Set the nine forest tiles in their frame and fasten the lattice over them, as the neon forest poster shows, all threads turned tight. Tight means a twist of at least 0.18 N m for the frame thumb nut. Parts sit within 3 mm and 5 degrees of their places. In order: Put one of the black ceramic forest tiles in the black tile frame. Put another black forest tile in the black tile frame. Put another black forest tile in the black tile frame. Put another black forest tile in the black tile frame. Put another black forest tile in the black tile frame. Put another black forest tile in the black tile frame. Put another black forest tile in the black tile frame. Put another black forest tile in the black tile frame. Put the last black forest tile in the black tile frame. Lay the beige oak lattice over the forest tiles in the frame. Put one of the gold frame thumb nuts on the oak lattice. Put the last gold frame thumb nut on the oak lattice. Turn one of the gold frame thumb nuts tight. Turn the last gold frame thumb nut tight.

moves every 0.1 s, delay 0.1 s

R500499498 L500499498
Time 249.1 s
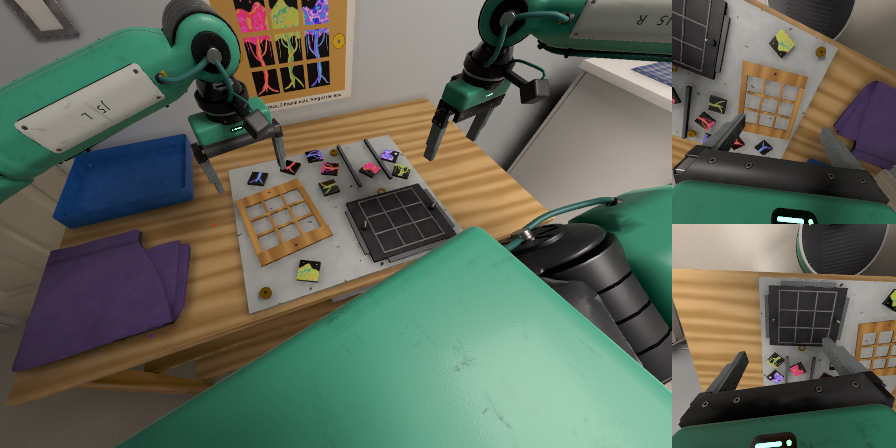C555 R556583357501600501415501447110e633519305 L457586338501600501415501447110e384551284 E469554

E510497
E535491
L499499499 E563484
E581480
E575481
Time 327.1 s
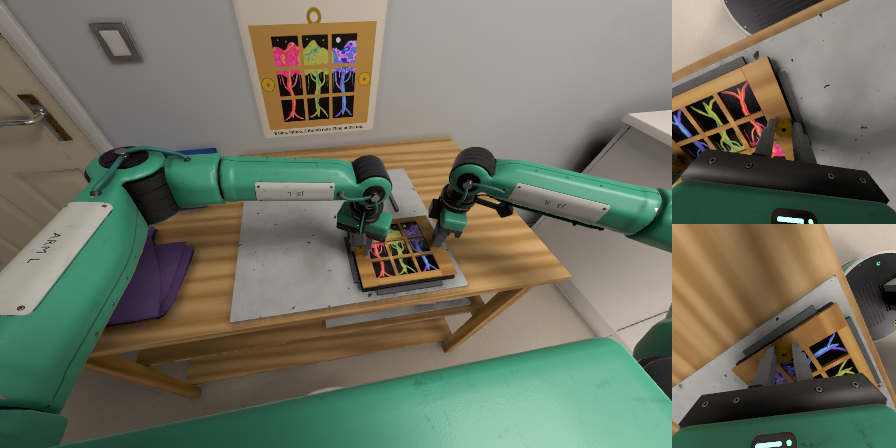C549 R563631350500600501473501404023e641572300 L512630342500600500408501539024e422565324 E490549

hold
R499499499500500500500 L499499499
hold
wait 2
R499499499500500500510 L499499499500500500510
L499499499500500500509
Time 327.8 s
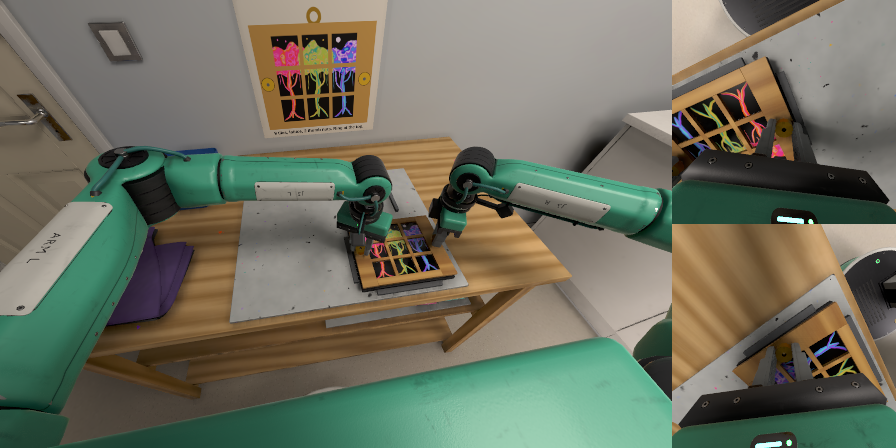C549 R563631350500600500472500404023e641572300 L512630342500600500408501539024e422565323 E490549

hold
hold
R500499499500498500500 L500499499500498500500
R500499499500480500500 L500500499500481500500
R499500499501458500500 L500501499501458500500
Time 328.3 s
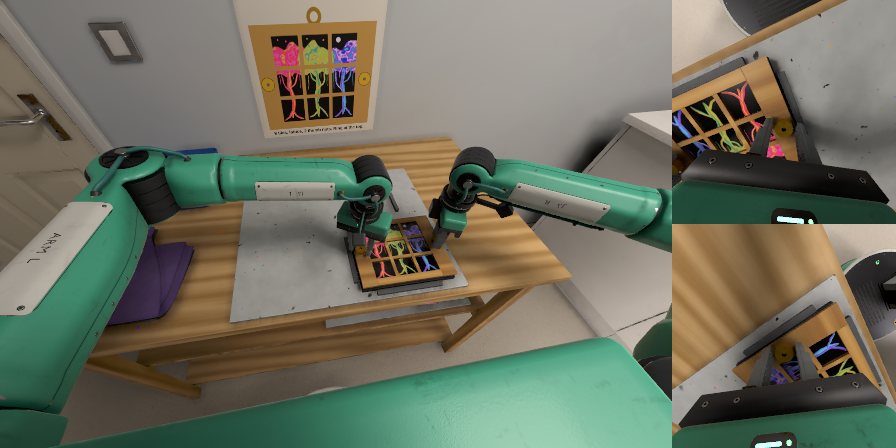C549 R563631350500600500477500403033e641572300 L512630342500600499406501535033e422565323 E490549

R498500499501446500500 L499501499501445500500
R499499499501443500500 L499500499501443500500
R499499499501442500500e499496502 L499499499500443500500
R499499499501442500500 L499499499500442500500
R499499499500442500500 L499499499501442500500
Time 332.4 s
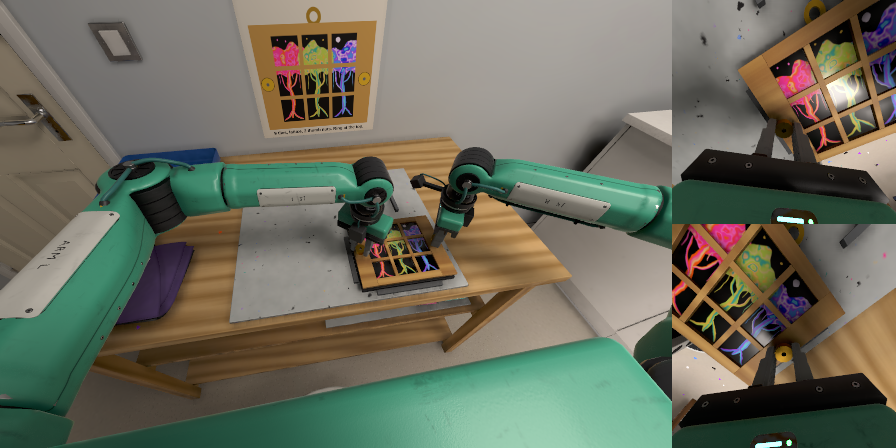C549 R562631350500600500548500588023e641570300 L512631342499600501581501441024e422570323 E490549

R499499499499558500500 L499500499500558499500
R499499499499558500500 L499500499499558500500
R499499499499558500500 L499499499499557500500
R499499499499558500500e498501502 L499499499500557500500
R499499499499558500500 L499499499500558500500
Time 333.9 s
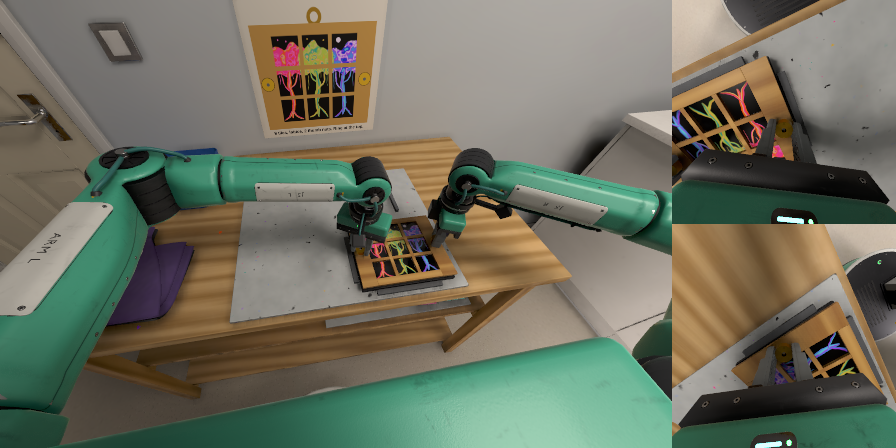C549 R563631350500600501473501404023e641572300 L512631342501600500408501539023e422565323 E490549

R500499499499500500510 L499499499500500500510
hold
hold
hold
R499498498500498500500 L499499498500498500500
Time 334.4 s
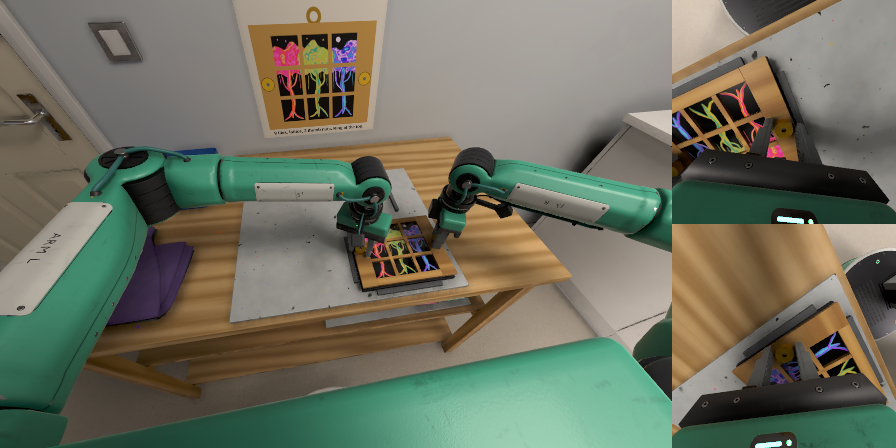C549 R563631350500600500473500404033e641572300 L512631342501600500408501539033e421565323 E490549

R499499499501481500500 L499499499500480500500
R499499499501458500500 L500499499500458500500
R499499499500445500500 L500499499501446500500
R499499499500443500500 L500499499501443500500
R499499499501442500500 L499499499500442500500
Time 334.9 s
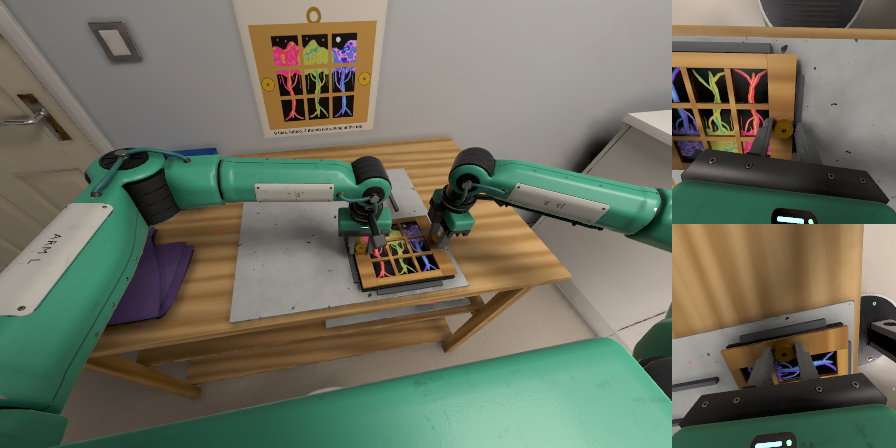C549 R563631350500600500524500403033e641572300 L512631342501600500401501489033e421565323 E490549

R499499498501442501500e499497501 L499500499500442500500
R499498498501442501500 L499500499501442500500
R499498499501442500500 L499499499501442501500
R499499499501442500500 L499499499500442500500
R499499499501443501500 L499499499500442500500
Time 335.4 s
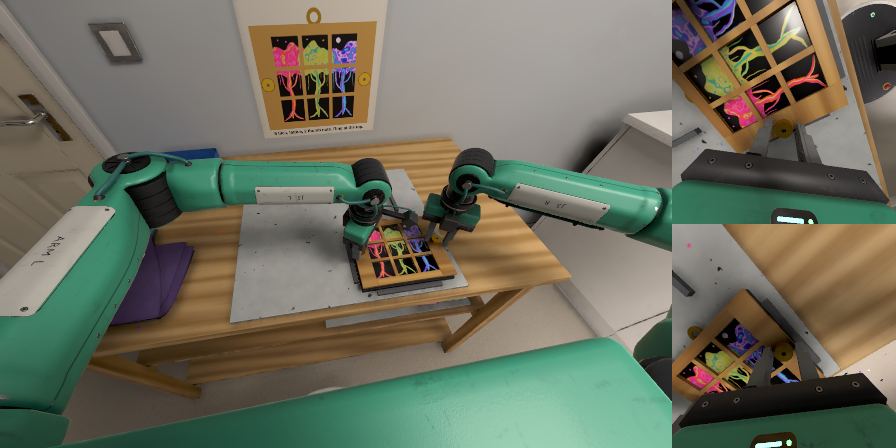C549 R563631349500600500597500474033e641571300 L512631342500600501462501407033e422567323 E490549

R500499499501443501500e499497501 L499499499501442500500
R500499499501442500500 L500499499501443500500
R500499499501442500500 L500499498501443500500
R499499499500442500500 L499499499500442501500
R499499499500442500500e500497502 L499499499500442501500
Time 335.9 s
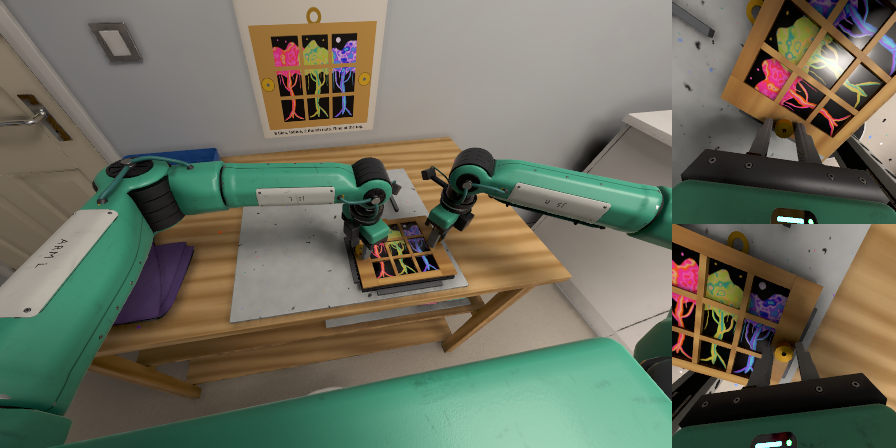C549 R563631350500600500569500572033e641570300 L512631342500600501563501422033e422569323 E490549

R499499499501442501500 L499499499501442500500
R499498499501443501500 L499499499501442500500
R499499498501442500500 L499499499501442500500
R500499499501442500500 L499499499500443500500
R500499499500442500500e499498502 L499499498500443500500
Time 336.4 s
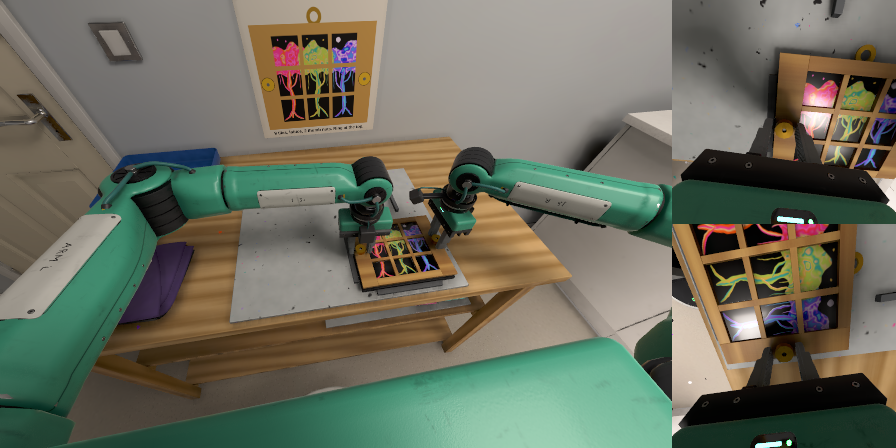C549 R562631349500600500470500595033e641569300 L512631342499600500598501518033e422572323 E490549

R499499499500442500500 L500499499500442501500
R499499499501444500500 L500499499501443501500
R500499499501462500500 L499499499501461500500
R500499499500484500500 L499499498500484500500
R499499499
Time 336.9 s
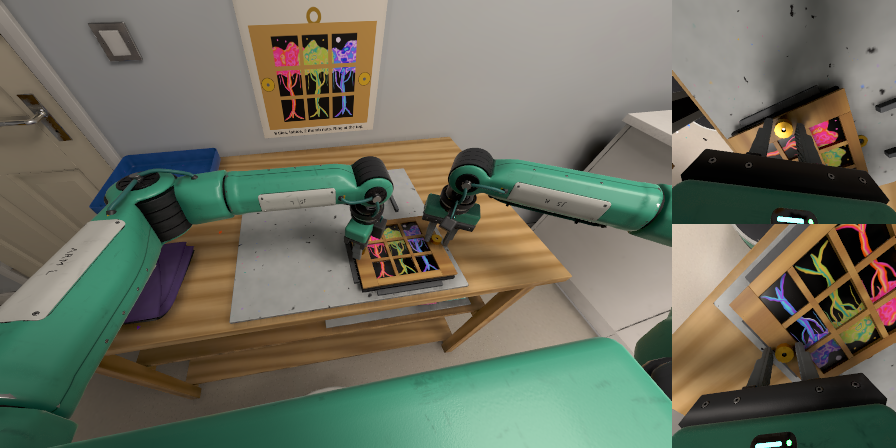C549 R563631349500600500404500530033e641569300 L512631342499600500541501591033e422575322 E490549

hold
R499499499500501500482 L499499499500501500482
hold
hold
L499499499
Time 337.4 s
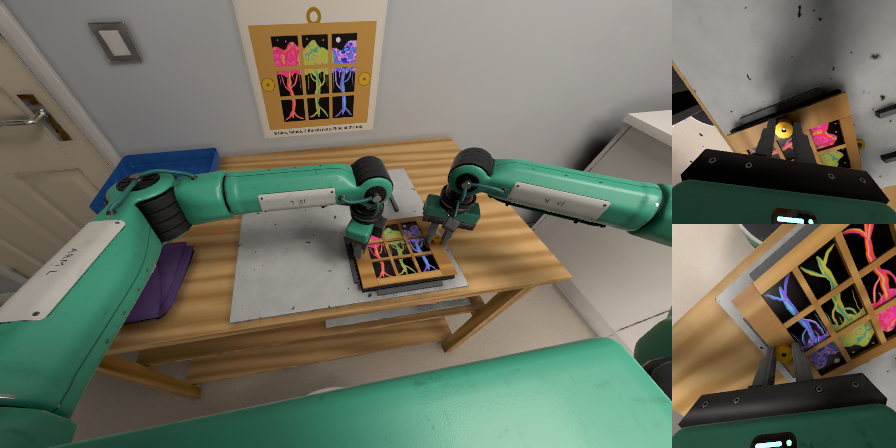C549 R563631350500600500404500527023e641569301 L512631342499600499539501592023e422575322 E490549

R499498499500501500500 L499499499500501500500
R499498499500519500500e500497501 L499499499500519500500
R499498499500542500500 L499499499500542499500
R499498499500555499500 L499500499500555499500
R499498499499557499500 L499500499500558500500
R499498499499558500500 L499500499500558500500
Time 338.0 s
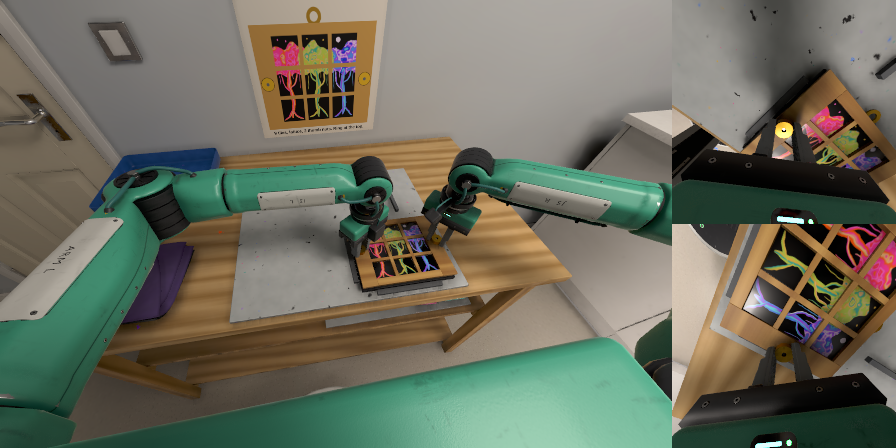C549 R562631350500600500429500571023e641569301 L512631342499600499579501561023e422573323 E490549

R499498499499558500500 L499500499499557500500
R499498499499558499500e499499502 L499500499499558500500
R499498499499558499500 L499500499499558500500
R499498499499558500500 L499500499500558499500
R499498499499558500500 L499500499499558499500
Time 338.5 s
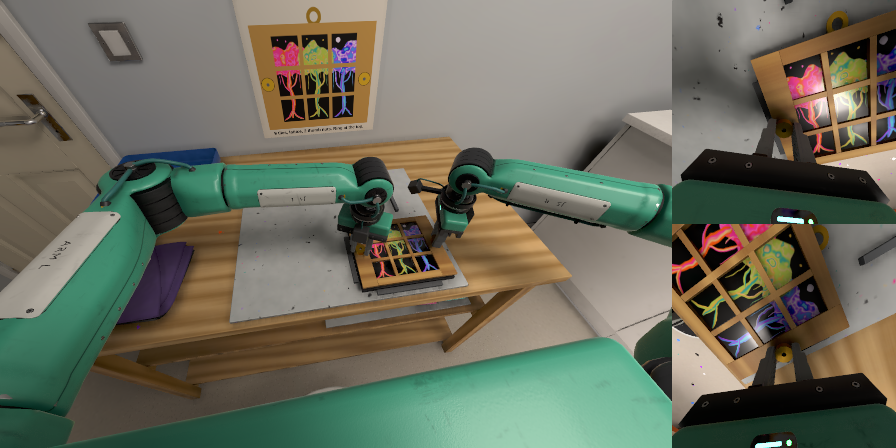C549 R562631350500600500528500596023e641569300 L512631342499600500592501460023e422570323 E490549

R499498499499558500500 L499500499499558500500
R499498499499558500500 L499500499499558500500
R499499499499558500500e500498501 L499500499499558499500
R499499499499557500500 L499500499499557499500
R499498499499558500500 L499500499499558500500
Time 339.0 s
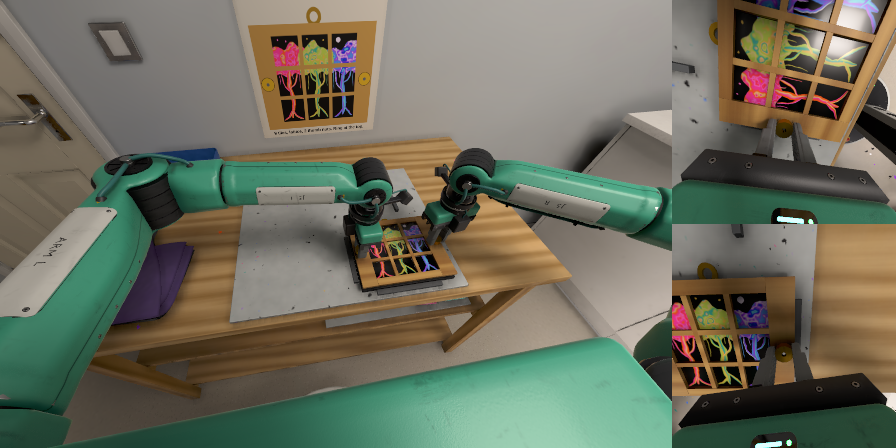C549 R562631350500600501598500521023e641570300 L512631342500600501508501400023e421567323 E490549

R499498499499558500500 L499500499499558500500
R499498499499558500500 L499500499499558500500
R499498499499558500500 L499500499499558500500
R499499499499558500500 L499500499499558500500
R499499499499558500500e498501502 L499500499499558500500
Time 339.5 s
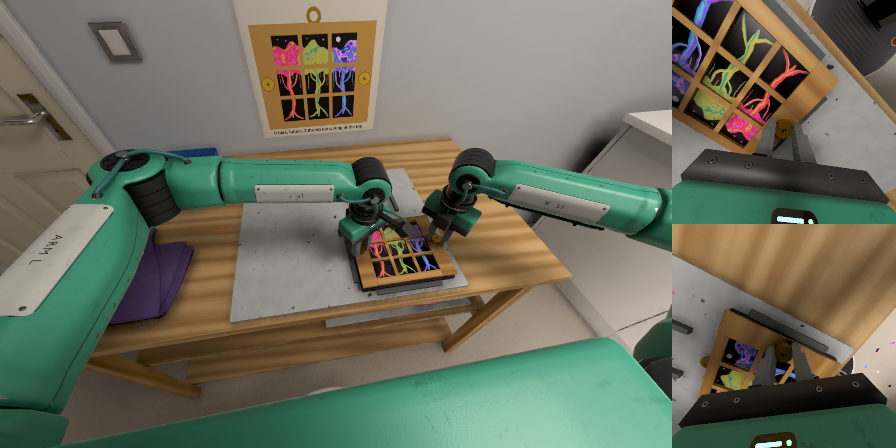C549 R563631350500600501565501424023e641571300 L512631342501600501417501445023e421566323 E490549

R499498499499558500500 L499500499499558500500
R499498499499556500500 L499500499499556499500
R499498499499539500500 L499500499499538499500
R499498499499516500500 L499500499500516500500
hold
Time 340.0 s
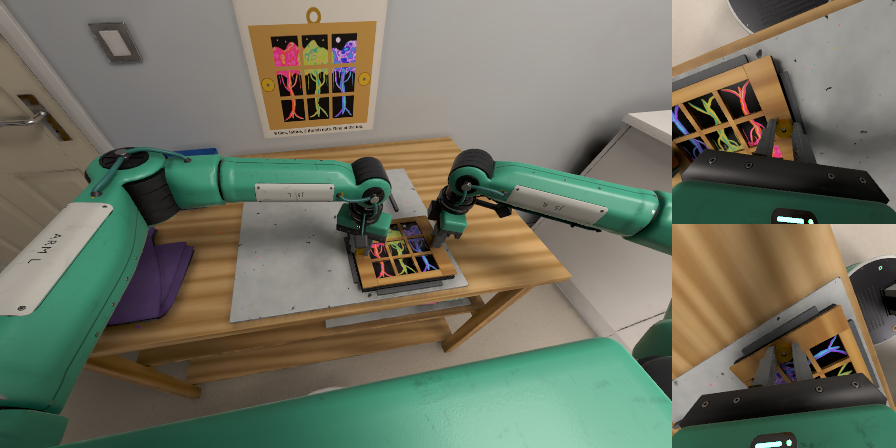C549 R562632350500600501475501403023e641573300 L512631342501600499407501537023e421565323 E490549

hold
hold
hold
R499498499499500500510 L499500499500500500510
hold
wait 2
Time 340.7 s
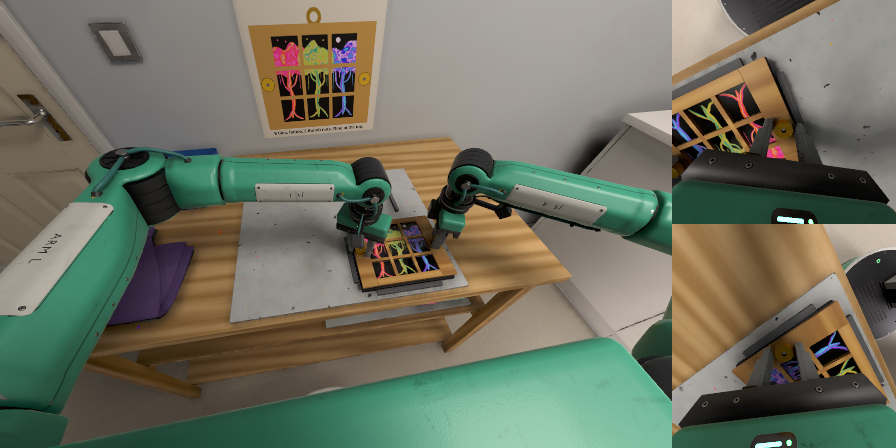C549 R562631350500600500472501404033e641573300 L512631342501600499408501540033e422565323 E490549

R500500498500491500500 L500499499500490500500
R500500498500469500500e500497501 L500499499501469500500
R499499499501451500500 L500499499501451500500
R499498499501443500500 L499498499501443500500
R499499499501442500500 L499499499500442500500
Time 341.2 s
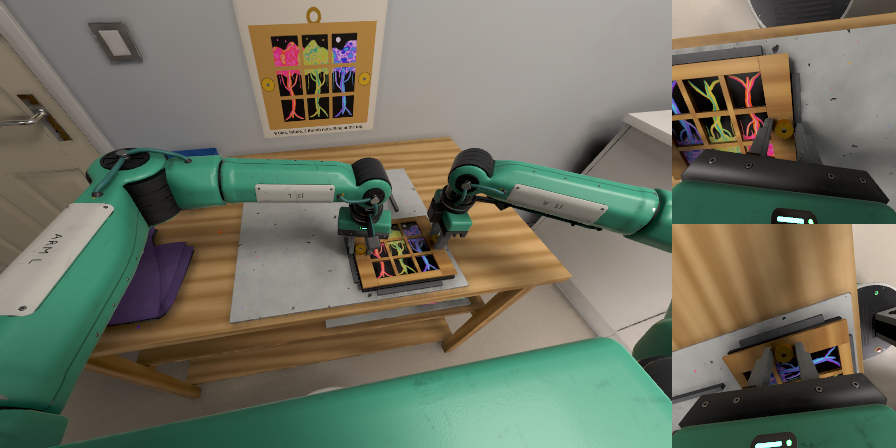C549 R563632350500600500512500401033e641572300 L512631342501600500400501501033e422565323 E490549

R499499499500442501500 L499499499500442500500
R499499499500442501500e500496501 L499499499501442500500
R499499499501442500500 L499499499501442500500
R500499499501443500500 L499499499501442500500
R499499499501442500500 L499499499500442500500
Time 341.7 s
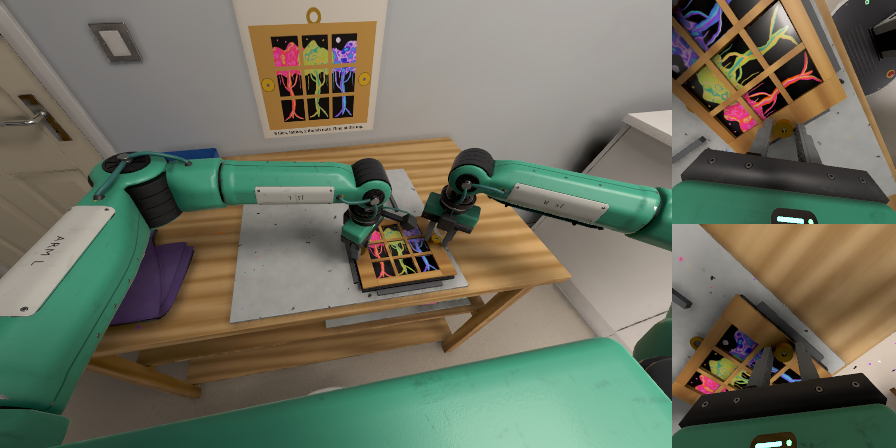C549 R562632350500600500593500463033e641571300 L512632342501600501452501412033e421567323 E490549

R499499499501442501500 L500499499500442500500
R499499499501442501500e501497500 L499499499501442500500
R500498499501443500500 L499499499501443501500
R500498499501443500500 L499499499500443500500
R499499498500442500500 L500499499500442500500
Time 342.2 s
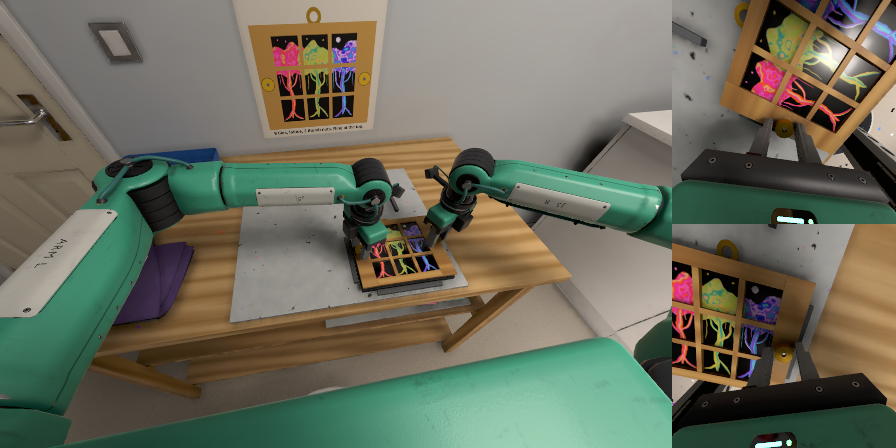C549 R563631350500600500577500564033e641570300 L512631342499600501554501416033e422569323 E490549

R499499499500442500500 L499499499501442501500
R499499499501442500500e499498502 L499499499501442501500
R500499499501442501500 L499499498501442500500
R500499499500442501500 L499499498500442500500
R499499499500442500500 L500499498500442500500
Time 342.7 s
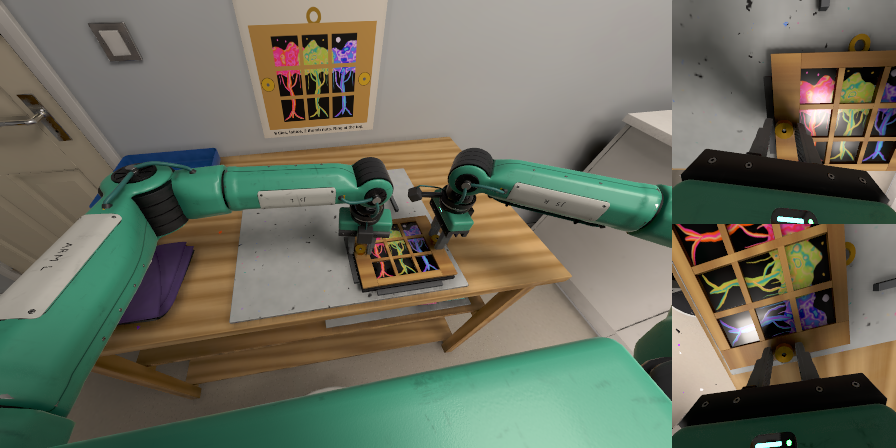C549 R563632350500600500480500598033e641569300 L512631342499600500600501507033e422572323 E490549

R499499499501442500500e498497503 L500499499501442500500
R499499499501442500500 L499499499501443501500
R500498499501451500500 L499499499500451500500
R499499499500473500500 L500499499500473500500
R499499499
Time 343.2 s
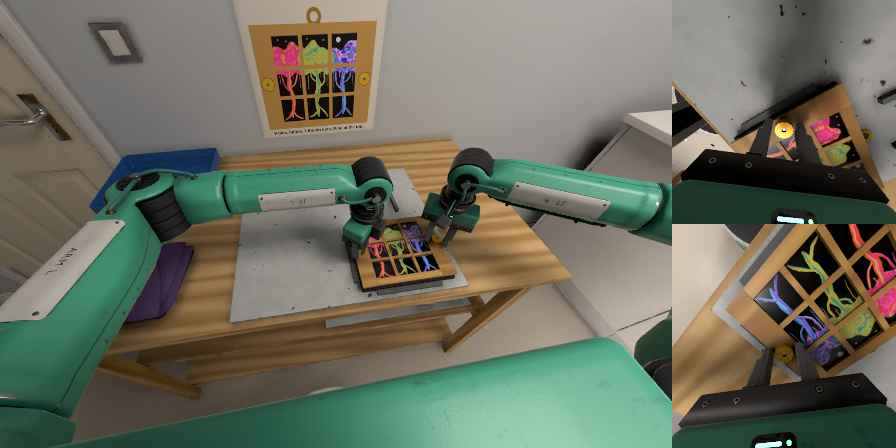C549 R563631350500600500406500534033e641569301 L512631342500600499546501589033e422575322 E490549

L499499499
L499499499500500500500
hold
hold
R500499499500500500482 L499499499500500500482
hold
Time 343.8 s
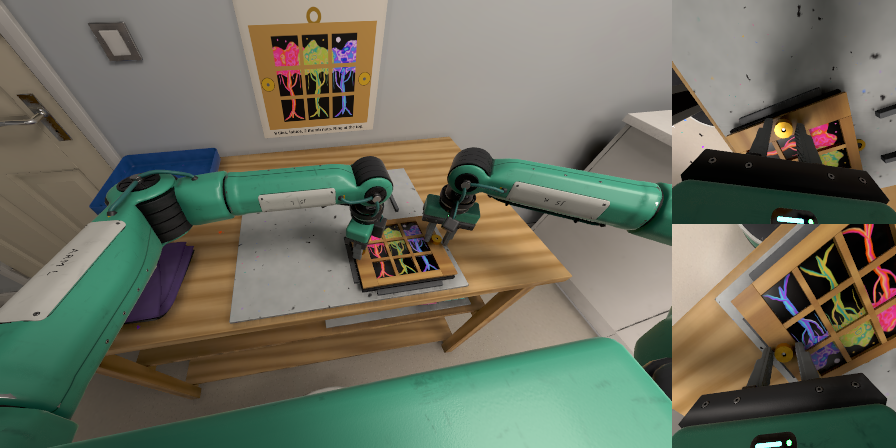C549 R563631350500600500404501527032e641569301 L512631342499600499539501592032e422575322 E490549

hold
hold
R499499499500509500500 L499499499500509500500
R499499499500531500500 L499500499500531500500
R499499499500549500500 L499500499500550499500
R499499499500556500500e499499501 L499500499500557499500
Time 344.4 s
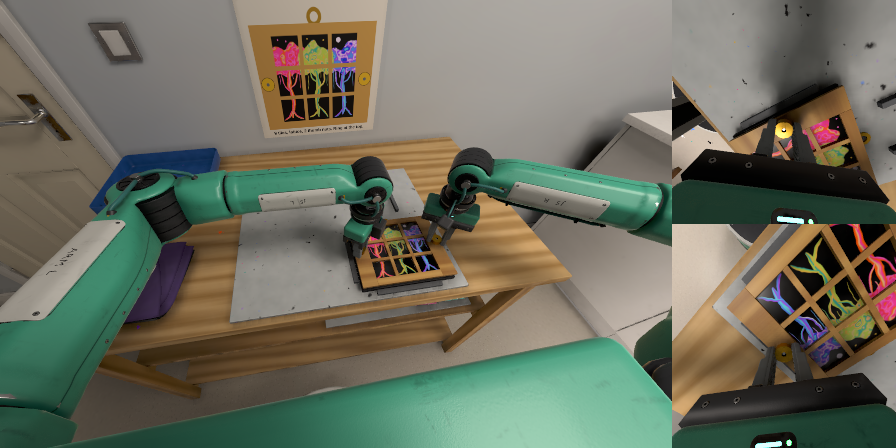C549 R563632350500600500411500546023e641569301 L512631342499600499557501582023e422575322 E490549

R499499499499558500500 L499500498500557500500
R499499499499558500500 L499500498500557500500
R499499499499558499500 L499500498499558500500
R499499499499558499500 L499500498499558500500
R499499499499558500500 L499500498499558500500
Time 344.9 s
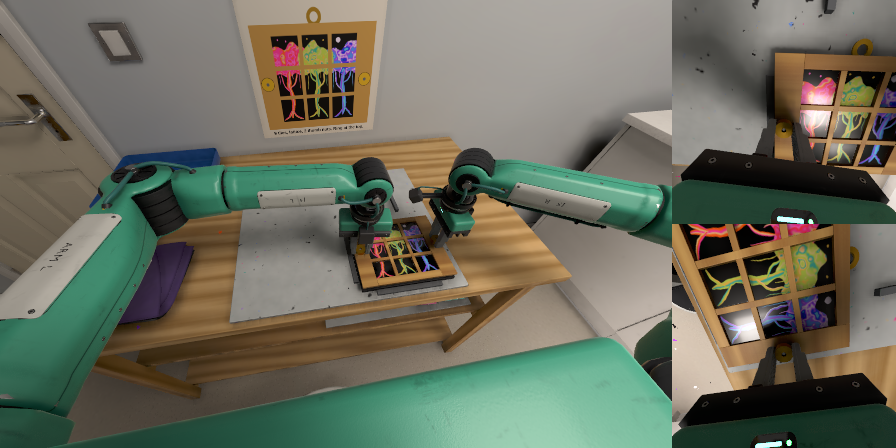C549 R562632350500600500497500600023e641570300 L512631342499600501600501491023e422571323 E490549

R499499499499558500500e498499502 L499500499499558500500
R499499499499557500500 L499500499499558500500
R499499499499557500500 L499500499499558500500
R499499499499558500500 L499500499499557500500
R499499499499558500500 L499500499499557500500
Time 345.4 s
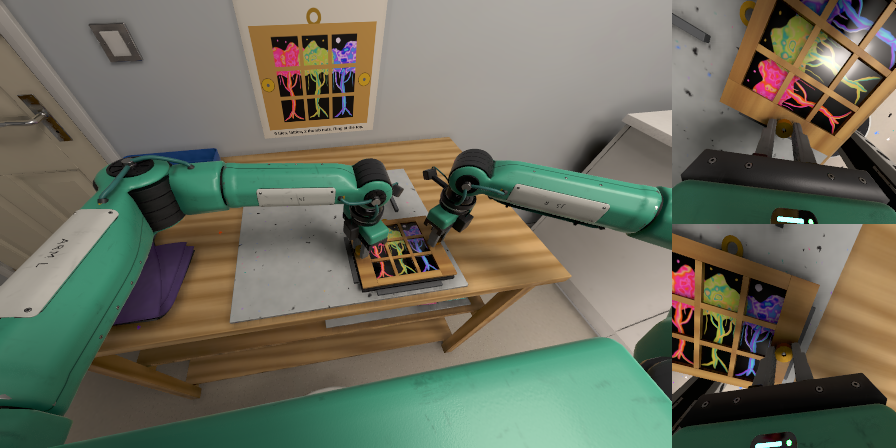C549 R563632350500600501586500551023e641570300 L512632342500600501539501408023e422568323 E490549

R499499499499558500500 L499500499499558500500
R499499499499558500500e500500501 L499500499499558500500
R499499499499557500500 L499500499499558500500
R499499499499557500500 L499500499499558500500
R499499499499558500500 L499500499499557500500
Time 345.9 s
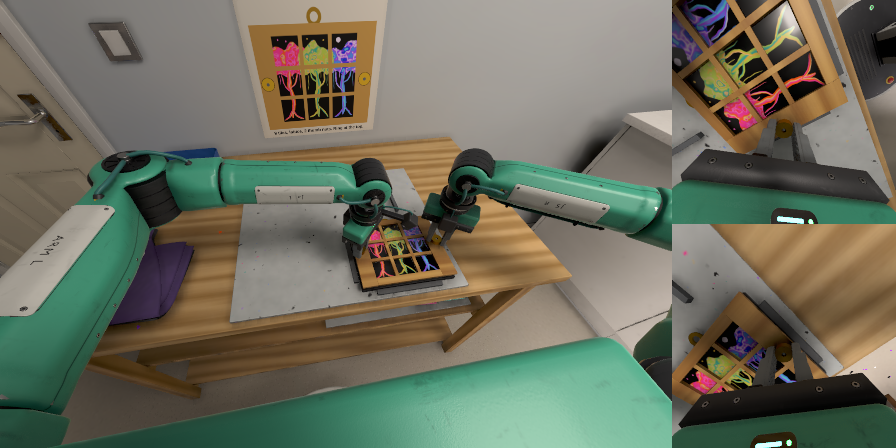C549 R563632350500600501586500449023e641571300 L512631342501600501439501421023e421566323 E490549

R499499499499558500500 L499500499499557500500
R499499499499558500500e498501502 L499500499499558500500
R499499499499558500500 L499500499499558500500
R499499499499549500500 L499500499499549500500
R499499499499527500500 L499500499499527500500
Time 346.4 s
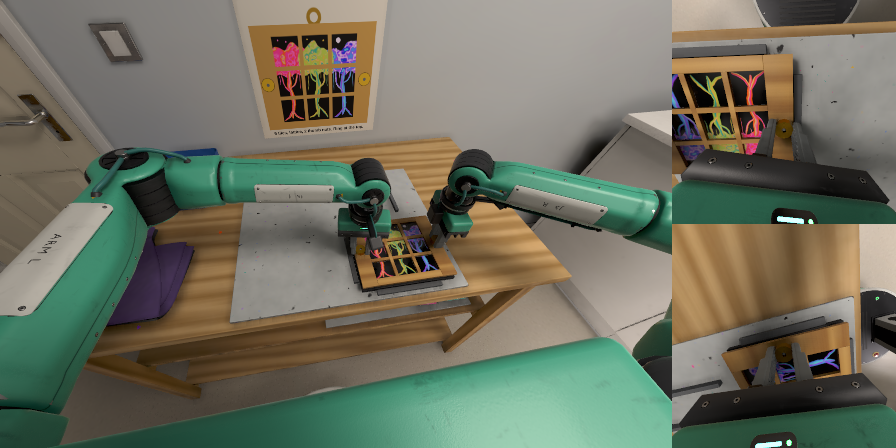C549 R563632350500600501497501400023e641572300 L512632342501600500401501516023e421565323 E490549

hold
R499499499499501500500 L499500499500501500500
hold
R499499499499500500510 L499500499500500500510
hold
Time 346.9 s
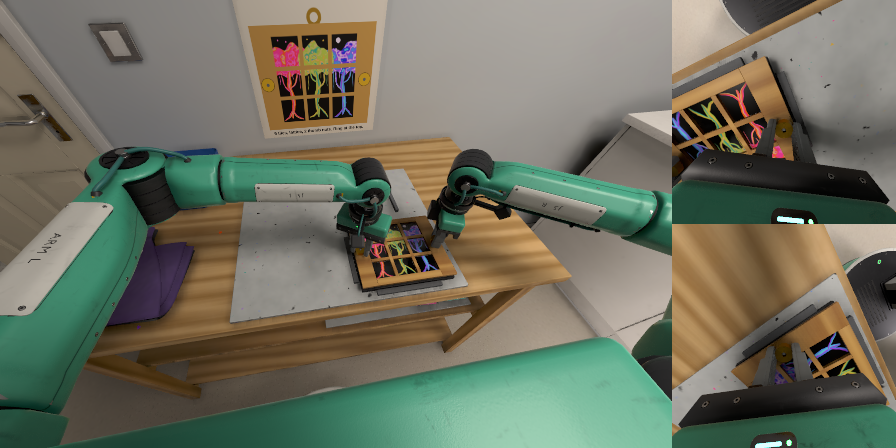C549 R562632350500600501473501404023e641573300 L512632342501600500408501539023e422565323 E490549

hold
hold
R500498498500491500500 L500499498500491500500
R500498499501469500500 L500499498500469500500
R499499499501451501500e500495501 L500499499501450500500
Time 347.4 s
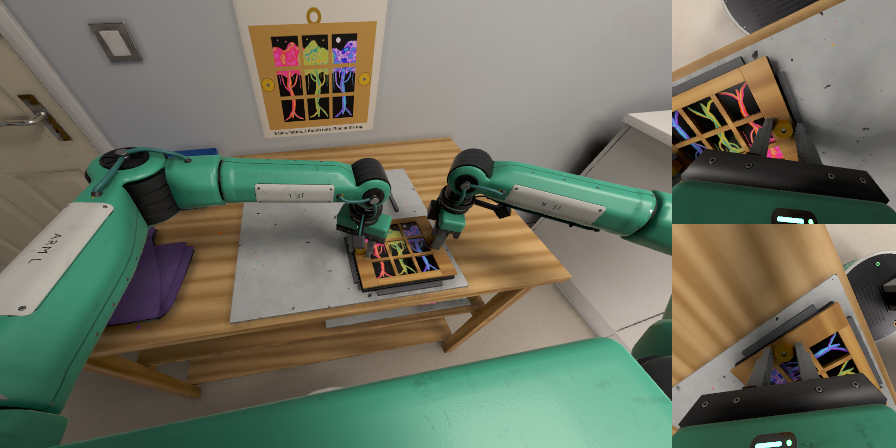C549 R563632350500600500478500402033e641573300 L512632342501600499406501535033e422565323 E490549

R499499499500444501500 L499499500501443500500
R499499499501442500500 L499499499500442500500
R499499499501442500500 L499499499500442500500
R499499498501442500500 L499499499501442500500
R500499499501442500500 L499499499501442500500
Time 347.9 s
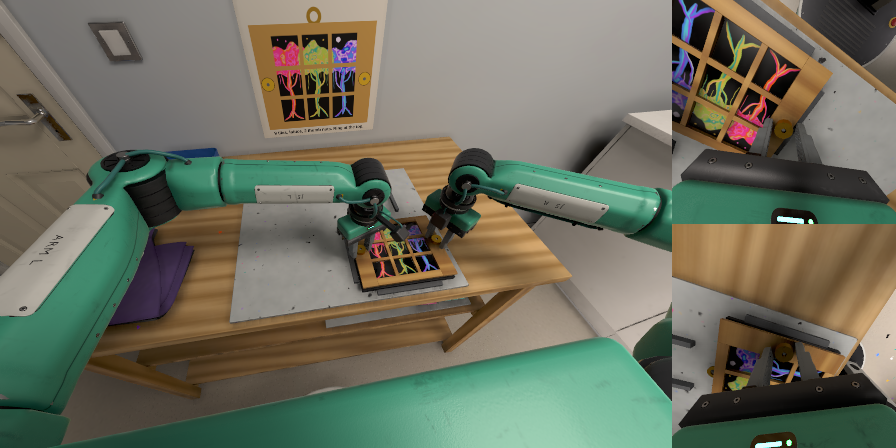C549 R563632350500600500570500428033e641571300 L512632342501600500420501440033e421566323 E490549

R500499499501442500500e501497500 L499499499500442500500
R499499499500442501500 L499499499500442500500
R499499499500442501500 L499499499501442501500
R499499499501442500500 L499499499501443501500
R500499499501443500500e499497502 L500499499501443500500
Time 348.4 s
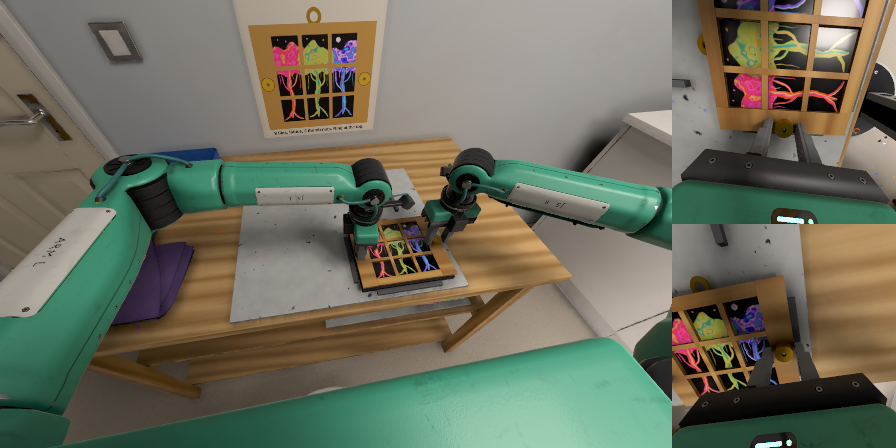C549 R563632350499600499596501527033e641571300 L512632342500600501515501401033e422568323 E490549

R499499499501443500500 L500499499501442500500
R499498499501442501500 L499499499500442500500
R499499498500442501500 L499499499500442500500
R500499499501442500500 L499499499501442500500
R499499499501442500500e500496502 L499499499501443501500
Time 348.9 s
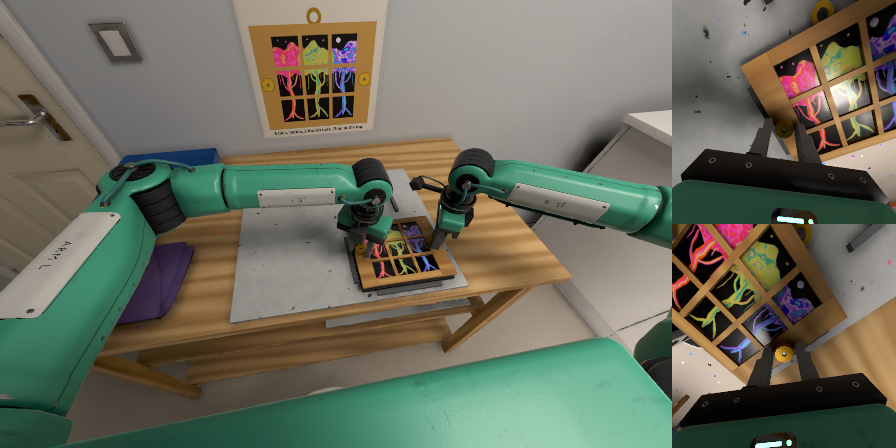C549 R563632349499600499522501597033e641570300 L512632342499600500594501466033e422571323 E490549

R499499499501442500500 L499499498500443500500
R500498499501443500500 L500499498500442500500
R500499499500443500500 L500499499501442500500
R499499499500442500500 L500499499501442501500
R499499499500451500500 L499499499500451501500
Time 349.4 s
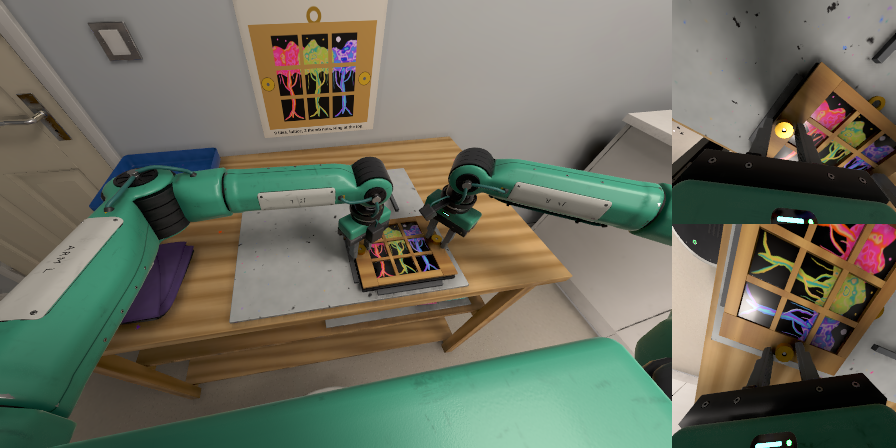C549 R563631350500600500425500567033e641569300 L512631342500600500575501566033e422574323 E490549

R499499499500473500500 L499499499500473500500
hold
R499499499500499500500
L499499499500500500500
hold
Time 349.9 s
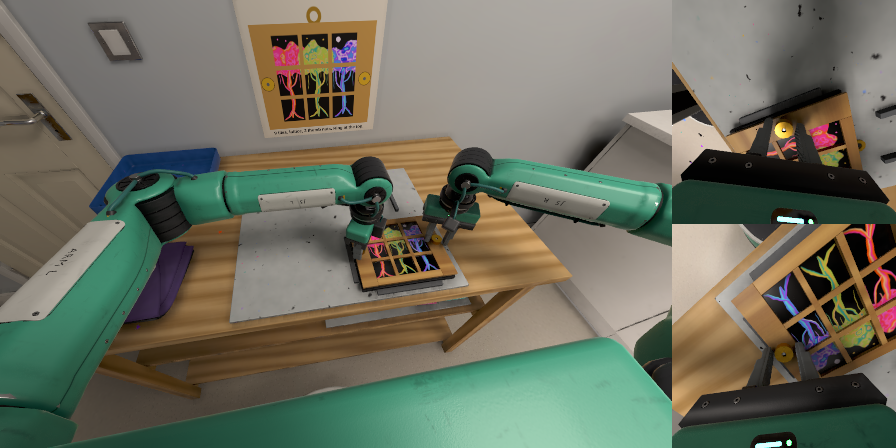C549 R563631350500600499404501527033e641569301 L512631342500600499539501592033e422575322 E490549

R500499499500500500482 L499499499500500500482
hold
hold
hold
R499498498500509500500 L499499498500509500500
R499499498500531500500e499499501 L499499498500531500500
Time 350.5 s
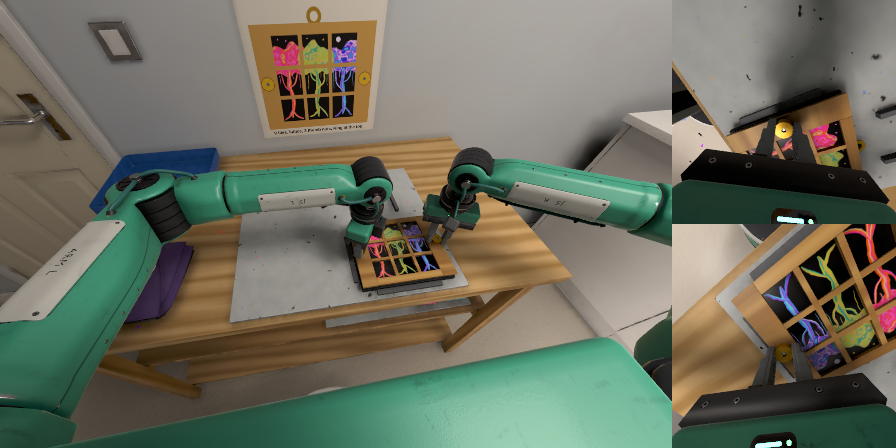C549 R563632350500600499404500526023e641569301 L512631342499600499539501592023e422575322 E490549

R499499498500550500500 L499499499500550500500
R499499498500557499500 L499500499500557500500
R499498498499558499500 L499500498499558500500
R499499498499557500500e499500501 L499500498499557500500
R499499499499557500500 L499500498499557500500
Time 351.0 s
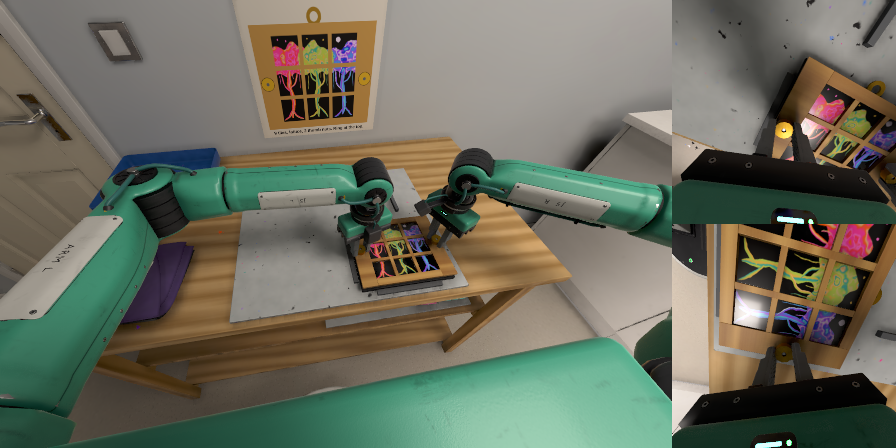C549 R563632350500600500455500589023e641569300 L512631342499600500594501533023e422572323 E490549

R499499499499558500500 L499500498499558500500
R499499499499558500500 L499500498499558500500
R499499499499558500500 L499500498499558500500
R499498499498558500500e499499502 L499500499499558500500
R499498499498558500500 L499500499499558500500
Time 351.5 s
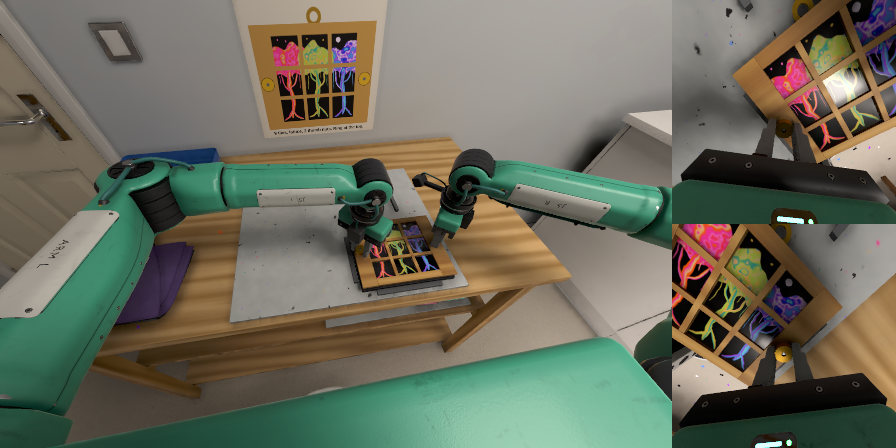C549 R563632350500600501557500582023e641570300 L512631342499600502575501433023e422569323 E490549

R499499499499558500500 L499500499499558500500
R499499499499558500500 L499500499499558500500
R499499499499558500500 L499500499499558500500
R500499499499558500500 L499500499499558500500
R500499499499558499500e500500501 L499500499499558500500
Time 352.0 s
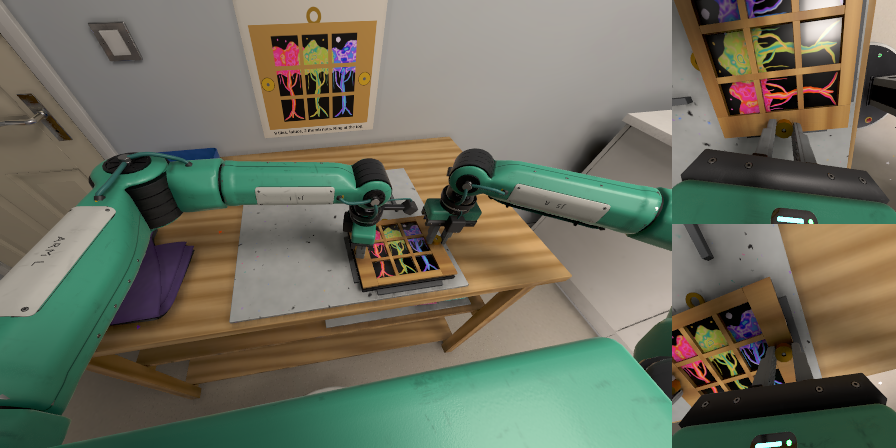C549 R563632350499600501599501490023e641571300 L512631342501600502477502403023e421567323 E490549

R500499499499558499500 L499500499499558500500
R500499499499558500500 L499500499499557500500
R500499499499558500500 L499500499499558500500
R500499499499558499500 L499500499499558500500
R500499499498558499500e498501503 L499500499499558500500
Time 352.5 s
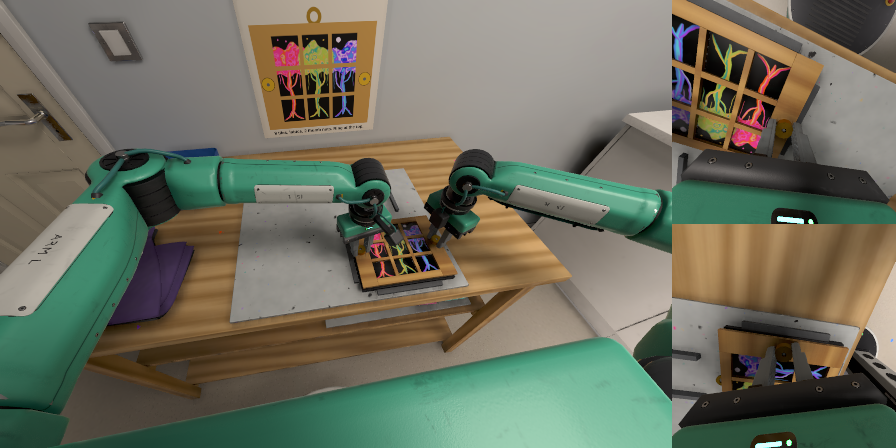C549 R563632350500600501539501408023e641572300 L512631342501600500404501474023e421565323 E490549

R500498499499549500500 L499500499500549500500
R500498499499527500500 L499500499500527500500
hold
L499500499500501500500
hold
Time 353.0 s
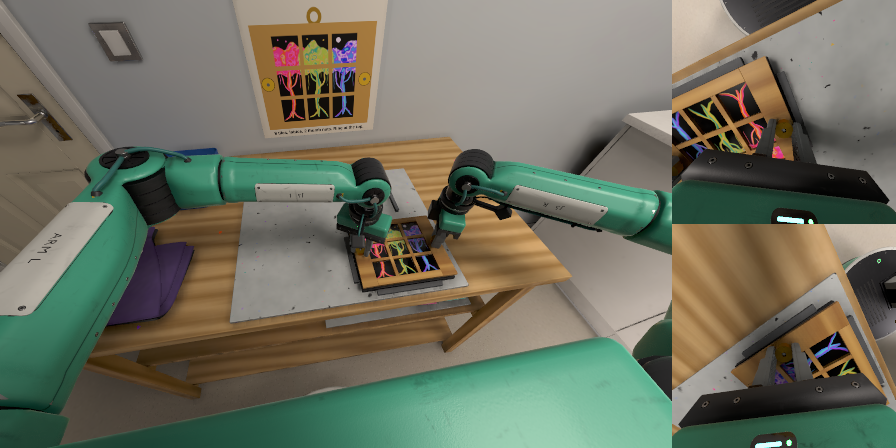C549 R563632350500600501473501404023e641572300 L512632342501600499408501539023e422565323 E490549

hold
R500498499500500500510 L499500499500499500510
hold
hold
L500499499500500500500
R499499499500491500500 L499499499500492500500
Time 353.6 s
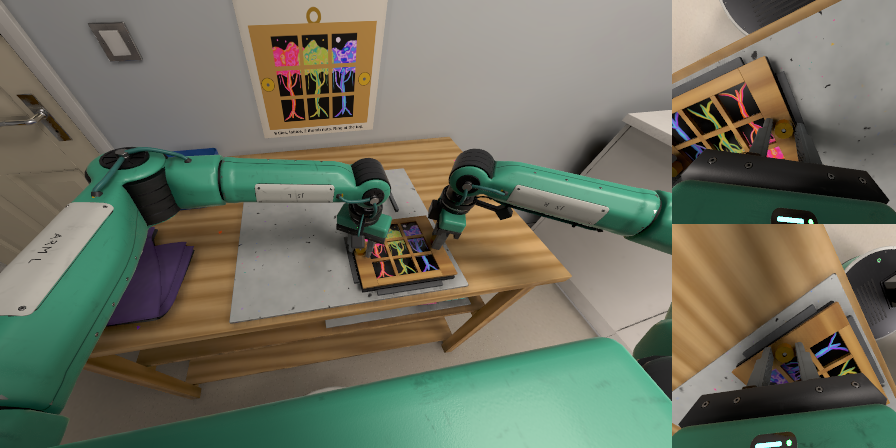C549 R563632350500600501472501404033e641572299 L512632342501600499408501539033e422565323 E490549

R499499499500471500500 L499499498500472500500
R499499499500455500500 L499499498501455500500
R498499498501448500500 L500499499501448500500
R499499498501447500500e499496502 L500499499500447500500
R499499499501447500500 L499499499500447500500
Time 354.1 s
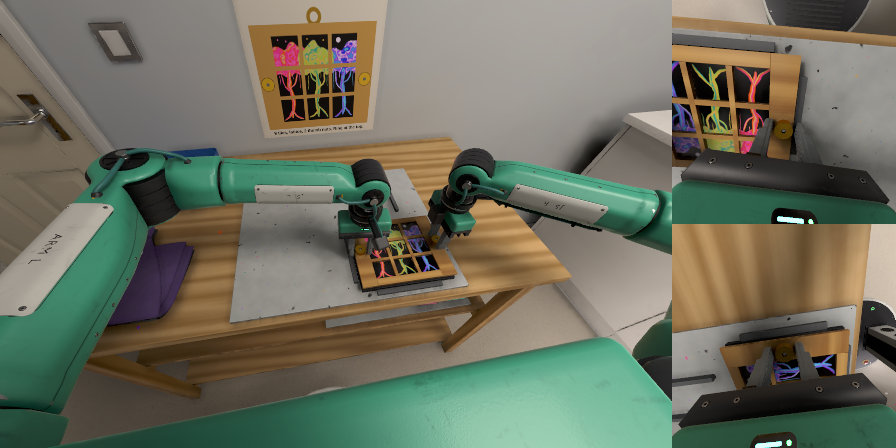C549 R563632350500600500529500404033e641572300 L512632342501600500401501484033e421565323 E490549

R499499500501447500500 L499499499501447500500
R499499499501447500500 L499499499501447500500
R499499499500447500500 L500499499500447500500
R499499499500447500500 L499499500500447500500
R499499499501447501500e501496500 L499499500501447501500
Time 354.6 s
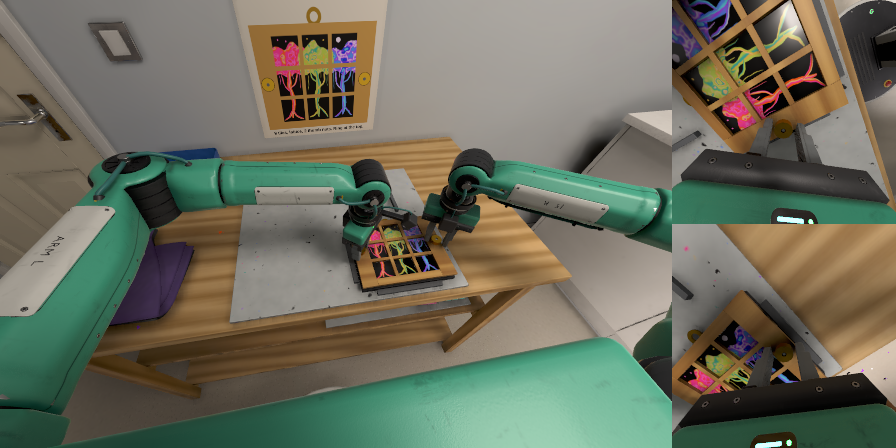C549 R563632350500600500596500471033e641571300 L512632342501600501459501409033e421567323 E490549

R500499498501447501500 L499499499501447501500
R500498498501447500500 L500499498501447500500
R499499499501447500500 L499499498500447500500
R499499500501447500500 L499499499500447500500
R499499499500447500500e500496502 L499499499501447500500
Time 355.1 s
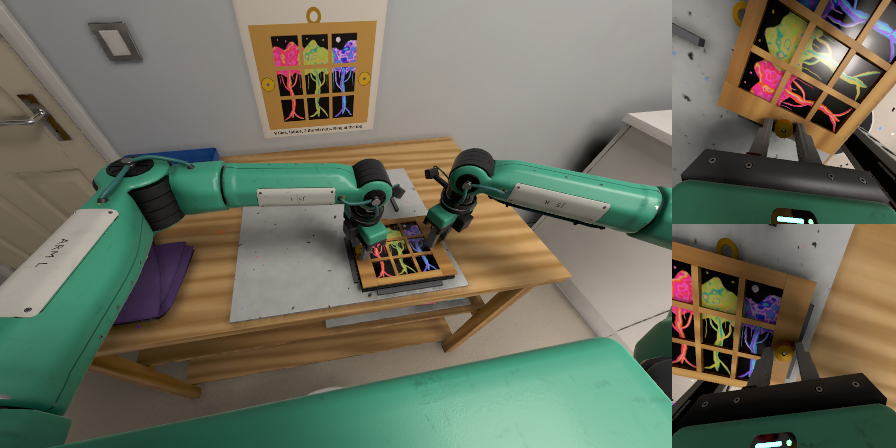C549 R562632349500600500577500563033e641570300 L512632342499600501553501415033e422569323 E490549

R500499499500456500500 L499499499501455500500
R500498499500476500500 L499499499500475500500
R499499499500492500500
R499499499
hold
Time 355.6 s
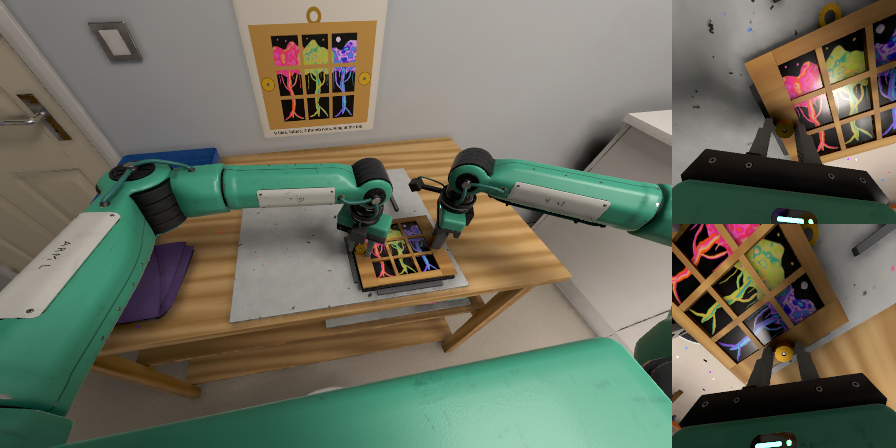C549 R563632350500600499527501596033e641569301 L512632342499600500592501461033e422570323 E490549

R499499498500501500482 L499499499501500500482
hold
hold
hold
R499499499500509500500 L499499499500509500500
